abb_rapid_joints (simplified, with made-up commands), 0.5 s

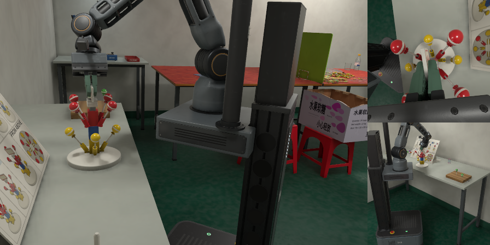R joints -45 20 110 37 56 68, 295 363 210, -35 35 -87, 72 70 -1, 4. Torso joints 515. Base. Camera -281 1031 394, 38 -88 -30, -91 -41 5
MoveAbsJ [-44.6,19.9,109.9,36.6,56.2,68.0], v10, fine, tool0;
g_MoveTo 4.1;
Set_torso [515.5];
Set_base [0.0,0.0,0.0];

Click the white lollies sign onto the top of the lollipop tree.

MoveAbsJ [-44.6,21.2,110.5,37.3,54.7,66.7], v30, fine, tool0;
g_MoveTo 0.0;
